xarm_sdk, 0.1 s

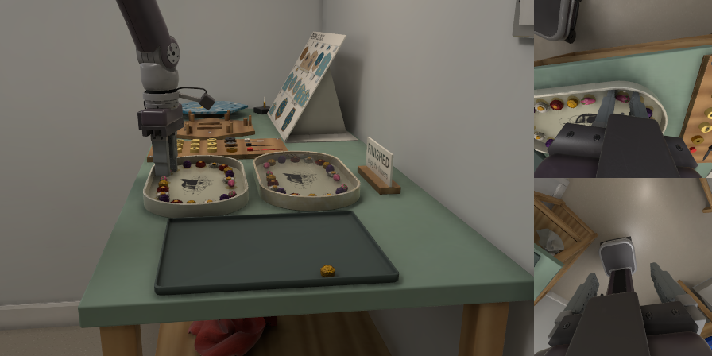R 333 -106 234, 0 0 -100, 0 -100 0, 94. L 66 634 21, 0 1 -100, -27 96 1, 29. Base. Camera 708 -193 304, -43 86 -28, 89 45 -1
right.set_servo_cartesian([332.7, -105.8, 234.3, 179.9, 0.1, 0.0])
right.set_gripper_position(850)
left.set_servo_cartesian([66.0, 634.0, 21.1, 179.5, 0.3, -164.6])
left.set_gripper_position(259)
base.move(0.0, 0.0, 0.0)

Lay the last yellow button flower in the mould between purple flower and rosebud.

right.set_servo_cartesian([332.8, -105.8, 234.3, 180.0, 0.1, 0.0])
left.set_servo_cartesian([65.6, 634.3, 30.9, 179.5, 0.3, -164.6])
